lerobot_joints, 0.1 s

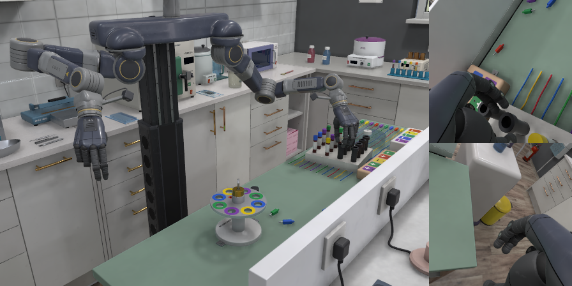R joints 106 101 -94 118 72 -52 45, 379 -439 246, 0 0 -100, 92 -39 0, 45, tips 15 17 124, 24 77 125, 7 77 126, -10 40 66, -21 39 60. L joints 89 51 -66 78 72 -74 -46, 442 490 105, 0 0 -100, -94 34 0, 35, tips 15 -22 124, 24 -71 126, 6 -72 125, -10 -40 66, -21 -39 59. Torso joints 702. Base. Camera 1278 -729 677, -75 54 -38, 59 80 -2
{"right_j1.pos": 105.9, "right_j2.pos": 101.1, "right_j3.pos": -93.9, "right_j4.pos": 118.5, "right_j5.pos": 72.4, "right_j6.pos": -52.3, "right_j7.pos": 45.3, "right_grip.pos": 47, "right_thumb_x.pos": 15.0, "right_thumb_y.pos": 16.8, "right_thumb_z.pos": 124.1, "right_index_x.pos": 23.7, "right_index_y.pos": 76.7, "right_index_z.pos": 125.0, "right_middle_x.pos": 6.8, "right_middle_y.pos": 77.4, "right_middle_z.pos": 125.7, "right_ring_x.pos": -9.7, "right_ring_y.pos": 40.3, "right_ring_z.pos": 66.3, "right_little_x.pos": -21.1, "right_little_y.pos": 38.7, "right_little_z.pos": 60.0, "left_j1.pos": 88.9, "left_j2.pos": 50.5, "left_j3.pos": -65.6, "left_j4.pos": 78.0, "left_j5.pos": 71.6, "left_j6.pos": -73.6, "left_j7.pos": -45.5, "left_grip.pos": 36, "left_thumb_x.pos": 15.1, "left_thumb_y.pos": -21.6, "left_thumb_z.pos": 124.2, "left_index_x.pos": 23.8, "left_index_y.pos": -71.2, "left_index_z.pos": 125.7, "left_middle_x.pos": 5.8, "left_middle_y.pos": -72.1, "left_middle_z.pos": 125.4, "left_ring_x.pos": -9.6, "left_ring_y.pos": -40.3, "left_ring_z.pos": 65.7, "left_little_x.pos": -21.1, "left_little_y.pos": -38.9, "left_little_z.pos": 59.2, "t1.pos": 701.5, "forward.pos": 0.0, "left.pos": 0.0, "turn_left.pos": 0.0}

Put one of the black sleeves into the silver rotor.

{"right_j1.pos": 105.8, "right_j2.pos": 101.0, "right_j3.pos": -94.2, "right_j4.pos": 118.5, "right_j5.pos": 72.1, "right_j6.pos": -52.2, "right_j7.pos": 45.4, "right_grip.pos": 48, "right_thumb_x.pos": 15.2, "right_thumb_y.pos": 16.7, "right_thumb_z.pos": 124.1, "right_index_x.pos": 23.7, "right_index_y.pos": 76.8, "right_index_z.pos": 125.0, "right_middle_x.pos": 6.8, "right_middle_y.pos": 77.3, "right_middle_z.pos": 125.7, "right_ring_x.pos": -9.7, "right_ring_y.pos": 40.4, "right_ring_z.pos": 66.3, "right_little_x.pos": -20.8, "right_little_y.pos": 38.6, "right_little_z.pos": 60.1, "left_j1.pos": 89.2, "left_j2.pos": 50.1, "left_j3.pos": -66.9, "left_j4.pos": 76.9, "left_j5.pos": 71.7, "left_j6.pos": -71.9, "left_j7.pos": -46.6, "left_grip.pos": 27, "left_thumb_x.pos": 15.0, "left_thumb_y.pos": -25.8, "left_thumb_z.pos": 124.2, "left_index_x.pos": 23.8, "left_index_y.pos": -65.2, "left_index_z.pos": 125.7, "left_middle_x.pos": 5.8, "left_middle_y.pos": -68.0, "left_middle_z.pos": 125.3, "left_ring_x.pos": -9.7, "left_ring_y.pos": -40.4, "left_ring_z.pos": 65.5, "left_little_x.pos": -21.0, "left_little_y.pos": -38.8, "left_little_z.pos": 59.1, "t1.pos": 702.9, "forward.pos": -0.1, "left.pos": -0.1, "turn_left.pos": 0.0}
